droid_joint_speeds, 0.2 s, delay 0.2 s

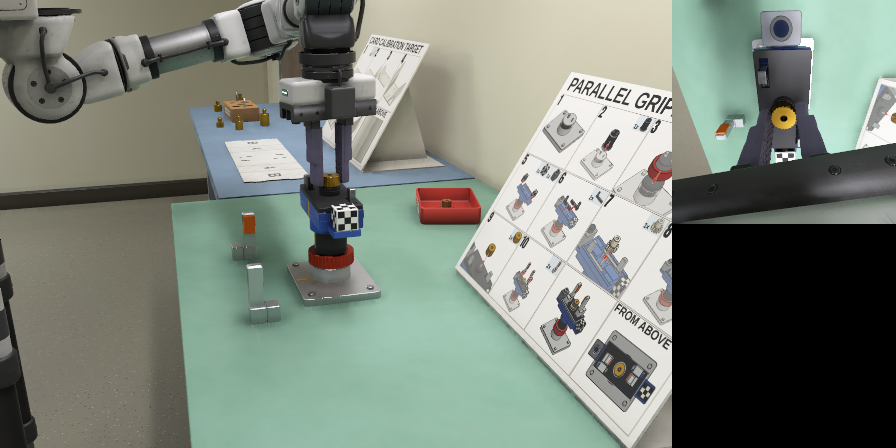R joints -4 100 79 107 77 98 -14, 541 -361 150, 0 0 -100, 100 0 0, 25. Torso joints 567. Base. Camera 179 -1156 367, 40 86 -31, 90 -43 -2

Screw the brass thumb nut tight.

[-0.01, 0.06, 0.05, -0.01, -0.05, -0.05, 2.13, 1.00, 0.003, 0.000, 0.000, 0.00]
